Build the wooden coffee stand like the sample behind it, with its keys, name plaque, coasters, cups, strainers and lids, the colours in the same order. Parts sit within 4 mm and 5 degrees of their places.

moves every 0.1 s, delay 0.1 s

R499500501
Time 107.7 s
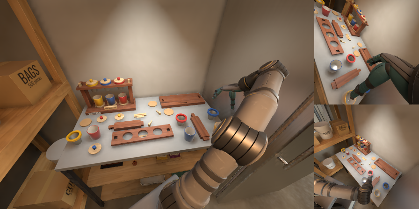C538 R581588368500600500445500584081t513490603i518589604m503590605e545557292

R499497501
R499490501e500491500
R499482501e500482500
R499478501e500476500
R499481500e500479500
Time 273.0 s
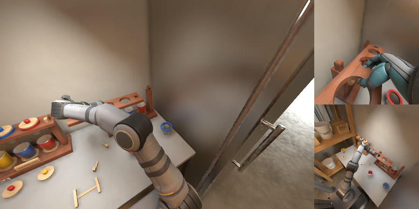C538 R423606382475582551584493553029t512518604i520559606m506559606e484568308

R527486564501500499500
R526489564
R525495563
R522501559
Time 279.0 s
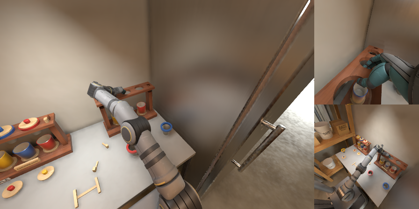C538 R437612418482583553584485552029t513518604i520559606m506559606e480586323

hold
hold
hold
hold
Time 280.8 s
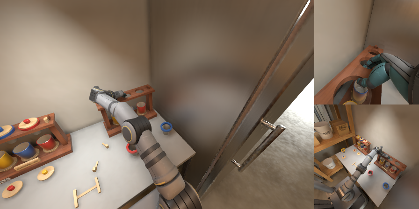C538 R437619418482582554584485552029t513518604i520559606m506559606e481586323

hold
hold
R501501500
hold
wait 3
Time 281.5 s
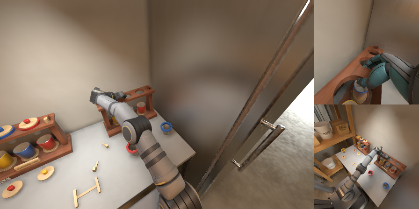C538 R437620418482582554584484552029t514517604i520559606m506559606e481586323

R501499500
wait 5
R501499500
hold
R501500500500500500500t499516496i498490497m500491496
Rt500505499i499497499m500497499
Rt500499500i500501500m500501500
Rt500499500i501502500
Rt500498500i500502500m500502500
Rt500498500i500502500m500502500
Rt500495500i500506500m500507500
Rt499490500i500510500m500511500
Rt499490500i500511499m499512499
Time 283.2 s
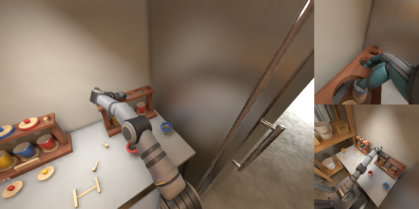C538 R437620418483582554584484552039t514513604i520565606m506564606e481585323

Rt499493500
hold
Ri500501500m500501500
R500498500
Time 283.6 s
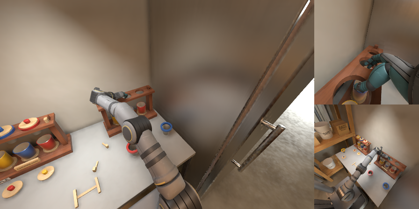C538 R437620418483582554584484552057t513504604i520574605m505574605e481585323

R500492501
R500486500
R500480498t500501500
R499476492500501500500t500503500i500497500m500497500
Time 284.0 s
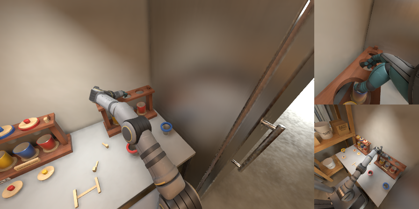C538 R437617418483582554584484552057t513504604i520574605m505574605e481585323

R496475479500502501500t500509500i500491500m500492500
R493476464501505503500t500512500i500487500m500488500
R490485450501506504500t500512500i500489500m500488500
R489494441501508505500t500503500i500499500m500499500
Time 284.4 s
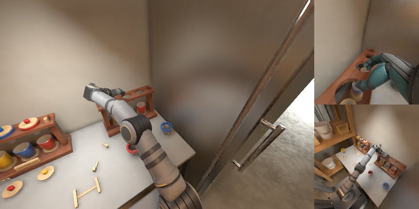C538 R435610409483581555586486548036t513515605i520563605m505563605e482578318

R488507437501508505500t501510499i499496500m500496499
R488516436500508505500t500502500i500498500m500498500
R488525438500508505500t500503499m500496499
R488530440500508505500t500510498i500493499m500492499
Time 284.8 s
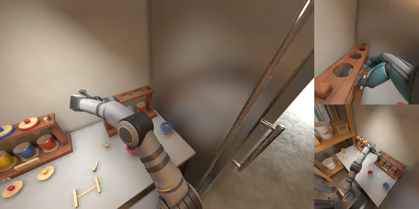C538 R430613388483580558591490540028t513520604i520560605m505560605e483570311

R488534443501508504500t500501500i500499500m500499500
R488537444501508504500t500507499i499496499m500497499
R488539445502508504500t500494501i500503500m500503501
R488541446502508503500
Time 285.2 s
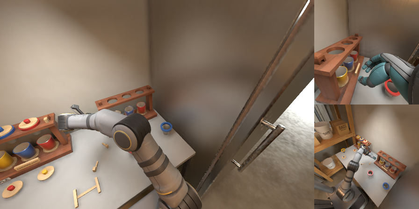C538 R426625370484578561595494532020t513525603i520557605m505557604e480569306

R487542447503508503500
R487542448503508503500
R486542448503508502500
R486542448503508502500
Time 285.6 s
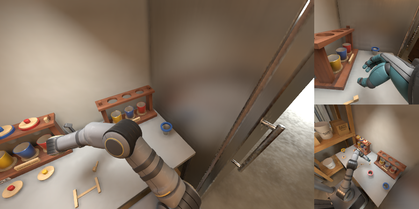C538 R422638353488575565597496523028t513519604i520559605m505559605e473574304

R485542448503508502500
R485541449503508503500
R485541450503508503500
R486539452502507503500
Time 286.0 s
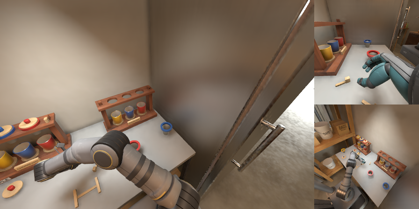C538 R417652336492572569599498514028t513519604i520559605m505559605e464583299

R489535462502505502500
R492529473501504502500
R496519486
R499510494
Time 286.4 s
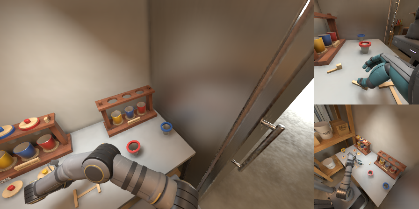C538 R414662326494571570600500509028t513519604i520559605m505559605e458592295

hold
hold
hold
hold
R500506501
